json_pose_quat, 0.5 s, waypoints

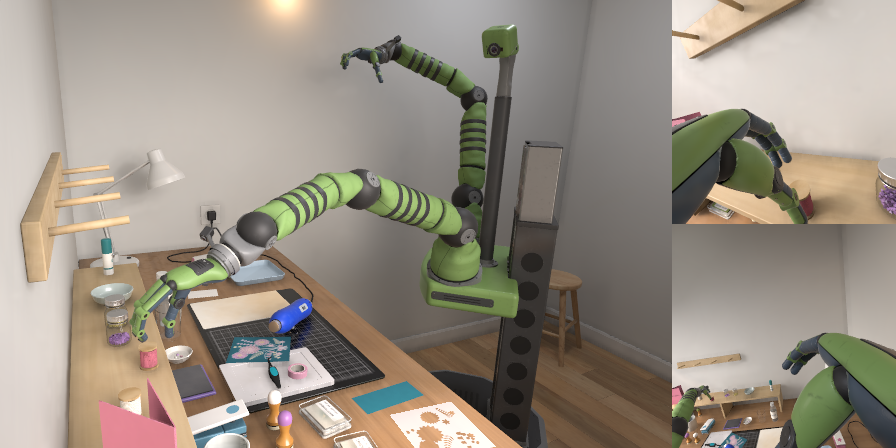R 456 -64 736, -12 75 -65, 83 43 35, 118, tips 15 -28 141, 23 110 144, 6 110 144. L 506 1052 237, 38 30 -87, -11 -92 -37, 57, tips 15 -5 146, 23 -77 144, 6 -78 144. Camera -25 1706 641, 29 -92 -25, -95 -31 3
{"right": {"position": [0.456, -0.064, 0.736], "rotation": [0.245, -0.411, -0.809, -0.340], "gripper": 0.118, "thumb": [0.015, -0.028, 0.141], "index": [0.023, 0.110, 0.144], "middle": [0.006, 0.110, 0.144]}, "left": {"position": [0.506, 1.052, 0.237], "rotation": [0.173, -0.964, 0.088, -0.181], "gripper": 0.057, "thumb": [0.015, -0.005, 0.146], "index": [0.023, -0.077, 0.144], "middle": [0.006, -0.078, 0.144]}}

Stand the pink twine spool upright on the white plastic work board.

{"right": {"position": [0.455, -0.064, 0.736]}, "left": {"position": [0.520, 1.058, 0.201], "rotation": [0.174, -0.964, 0.087, -0.182], "gripper": 0.052, "thumb": [0.015, -0.006, 0.145], "index": [0.023, -0.075, 0.144], "middle": [0.006, -0.075, 0.143]}}
